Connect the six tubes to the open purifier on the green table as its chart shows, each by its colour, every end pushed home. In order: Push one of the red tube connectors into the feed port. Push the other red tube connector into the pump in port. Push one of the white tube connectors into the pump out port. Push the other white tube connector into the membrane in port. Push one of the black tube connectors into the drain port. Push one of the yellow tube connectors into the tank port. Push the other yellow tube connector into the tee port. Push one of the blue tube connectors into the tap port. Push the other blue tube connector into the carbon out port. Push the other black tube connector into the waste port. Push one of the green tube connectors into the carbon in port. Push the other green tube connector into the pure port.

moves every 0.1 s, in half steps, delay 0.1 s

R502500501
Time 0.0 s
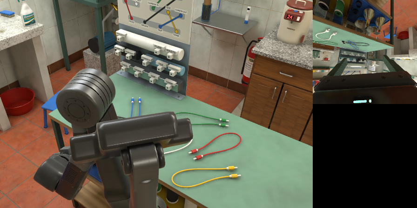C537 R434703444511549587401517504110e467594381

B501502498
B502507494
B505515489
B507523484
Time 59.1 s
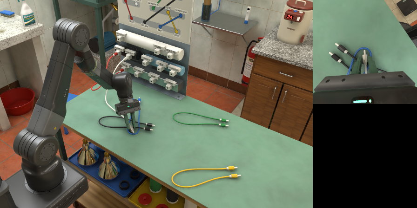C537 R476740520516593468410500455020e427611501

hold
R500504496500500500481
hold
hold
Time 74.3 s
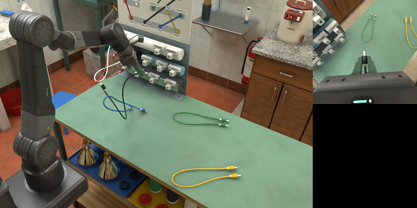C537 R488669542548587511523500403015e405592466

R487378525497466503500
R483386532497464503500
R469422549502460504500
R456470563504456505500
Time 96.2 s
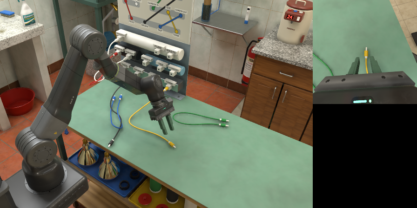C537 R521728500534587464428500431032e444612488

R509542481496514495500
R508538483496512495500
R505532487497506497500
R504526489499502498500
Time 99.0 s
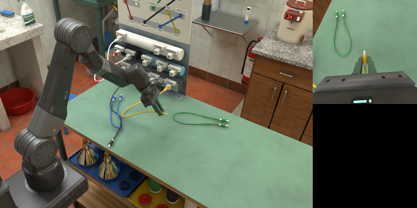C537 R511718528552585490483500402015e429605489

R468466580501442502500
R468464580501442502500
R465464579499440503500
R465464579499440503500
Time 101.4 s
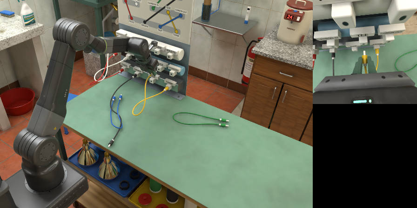C537 R501702585529587541581499442015e427610500

R513498518501498502500
R513498518
R510498513
R509496509
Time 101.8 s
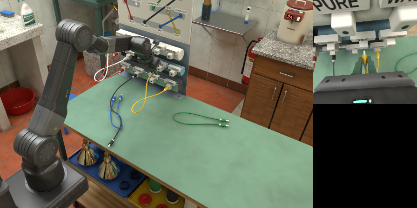C537 R503702588528587541582500443015e429612502

R508498507
R507500510
R508498512
R511500515
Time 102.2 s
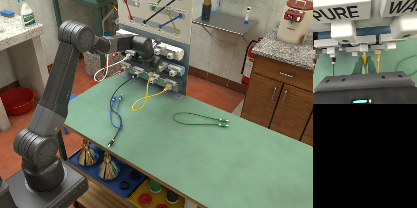C537 R505702590528587541582500443015e430614504

R512500517504500498500
R513502518
R515502519
R512502517
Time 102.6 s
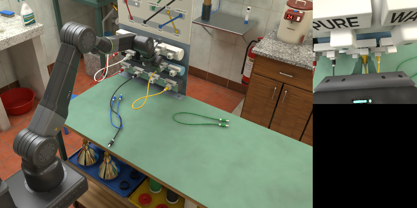C537 R506702593528587541582501443015e432617506

hold
hold
R505500506503500497500
R499498498503500497517
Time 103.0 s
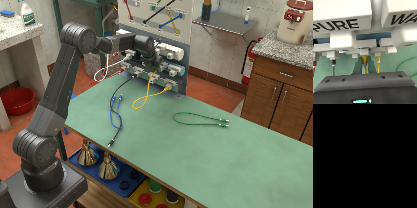C537 R506702593528587541582501443015e432616506

R498498496
hold
hold
R499498498500500500500
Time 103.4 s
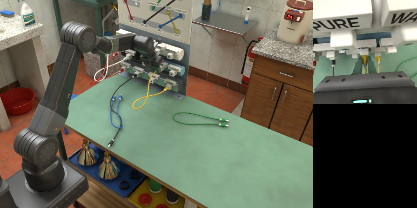C537 R506702593529587541582500443015e431616505

hold
R496494495
R487474482
R475450469
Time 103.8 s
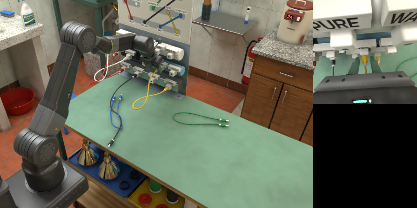C537 R506701592528587541582500443032e430614504

R467426465500496500500
R457424467500490500500
R431462468500478500500
R406512467500470500500
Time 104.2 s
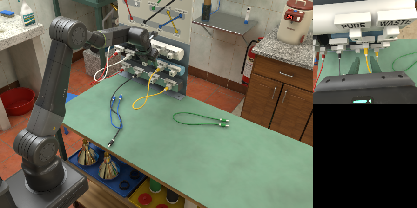C537 R499688585527586542584500446032e425607495

R401552470500470500500
R408576471500474500500
R411586472498476501500
R411586472498474501500
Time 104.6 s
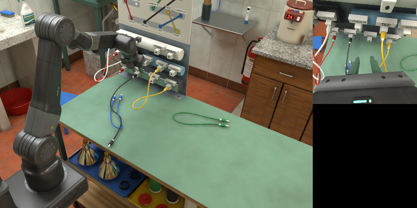C537 R479697579518586547594500465032e417601489

R410588470500474500500
R413588471500476500500
R417584482500478500500
R426578496501480502500
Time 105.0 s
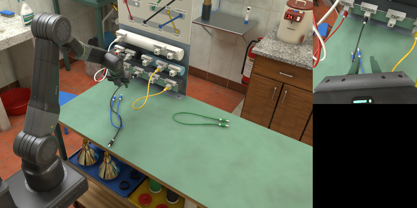C537 R459717573509587549599499483032e414601491

R449560514501486502500
R473540528500494500500
R487520519
hold
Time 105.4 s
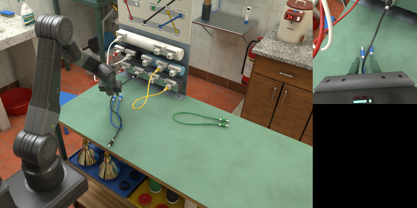C537 R447732577504587550600499494032e413607501

R499496498501498502500
hold
R499498498500500500500
R499498498
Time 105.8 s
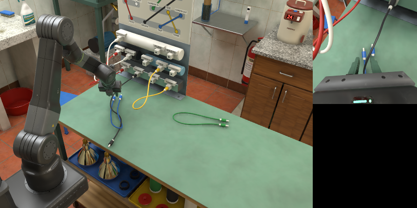C537 R447732577503586550600500495032e413607501

hold
hold
hold
R505482498500492500497
R510468498500484500500
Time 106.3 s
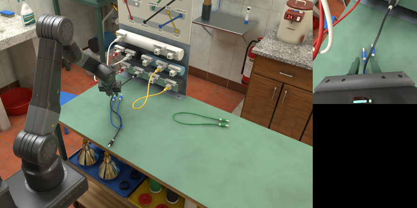C537 R447732577503587550600500494032e413607501

R507472497500476500500
R501486497500466500500
R499494498500462500500
R497496499500462500500
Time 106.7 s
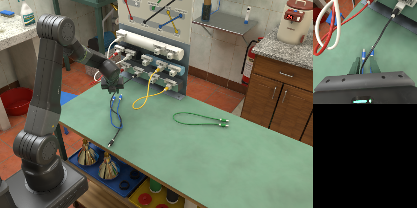C537 R449727577492587549599500517029e417606498

R497496499501462502500
R498496496501464502500
R500496496500464500500
R498496496500462500500
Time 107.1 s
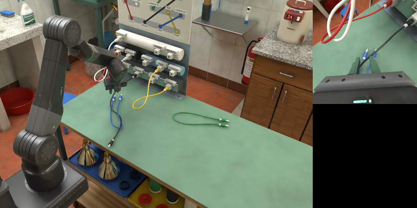C537 R448726577480586546591500540029e420607499

R498498496500462500500
R498498496500464500500
R498498496500464500500
R498498496500462500500
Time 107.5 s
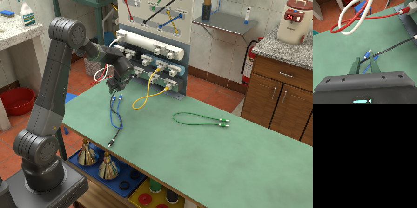C537 R448726576466587537574500567029e425611502

R498498496501462502500
R500500496501464502500
R499498494500464500500
R499498494500462500500
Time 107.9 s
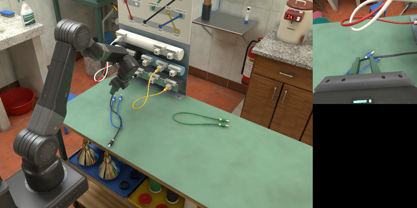C537 R448726576457586526552500586029e428615506

R499498494500462500500
R500500496500464500500
R500500496500462500500
R500498496500462500500
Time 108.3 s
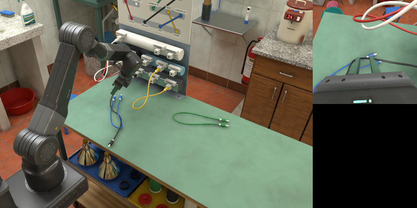C537 R448726575451586513525500597029e430619510

R501498493500464500500
R501498493500464500500
R502500495500462500500
R502500495500462500500
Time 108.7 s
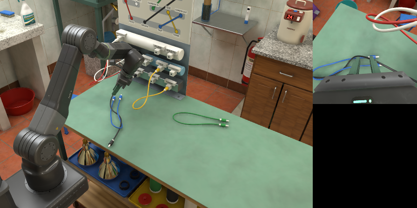C537 R449726574450586498496500600029e430623515

R502500495500464500500
R502498495500464500500
R504498494500462500500
R504500494500462500500
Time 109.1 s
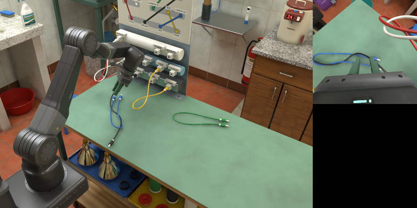C537 R449726573452586486472500596029e430626518

R504500494500464500500
R504500494500464500500
R504500494500462500500
R505498496500462500500
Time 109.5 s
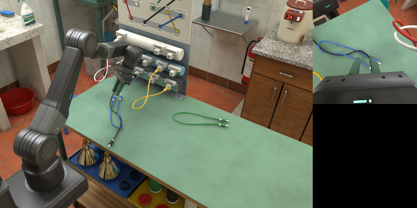C537 R450726572458586472446500584029e428629522

R505498496500464500500
R506500495498464501497
R507500497500462500500
R506498495500462500500
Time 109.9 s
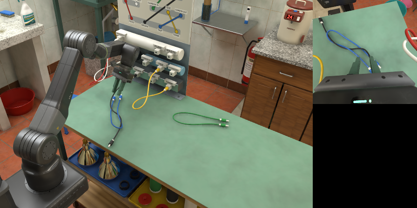C537 R452726572467586461424500565029e426632525

R505498496500468500500
R501500497499482498500
hold
R499498498
